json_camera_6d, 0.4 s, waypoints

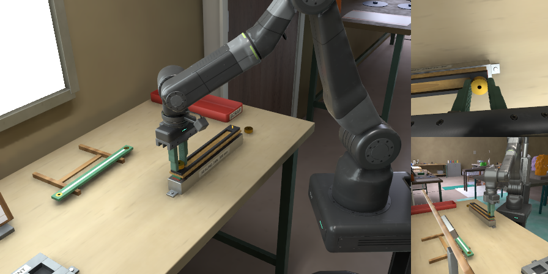R -70 69 1158, 3 87 49, -59 41 -69, 25. Base. Camera 705, -3 -87 -49
{"arm": {"position": [-0.070, 0.069, 1.158], "rotation": [0.804, 0.272, -0.529, -0.594, 0.408, -0.693], "gripper": 0.025}, "base": [0.000, 0.000, 0.000]}

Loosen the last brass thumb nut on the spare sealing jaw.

{"arm": {"position": [-0.069, 0.068, 1.158], "rotation": [0.965, -0.151, 0.214, 0.260, 0.467, -0.845], "gripper": 0.000}, "base": [0.000, 0.000, 0.000]}
